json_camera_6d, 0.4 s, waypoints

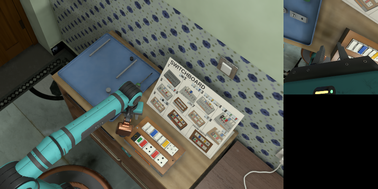R -50 103 1545, 0 48 88, 99 11 -6, 40. Camera 1500, 0 -47 -88
{"arm": {"position": [-0.050, 0.103, 1.545], "rotation": [0.122, -0.872, 0.474, 0.993, 0.108, -0.057], "gripper": 0.040}}

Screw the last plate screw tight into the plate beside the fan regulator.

{"arm": {"position": [-0.090, 0.053, 1.571], "rotation": [-0.762, -0.569, 0.309, 0.647, -0.671, 0.361], "gripper": 0.040}}
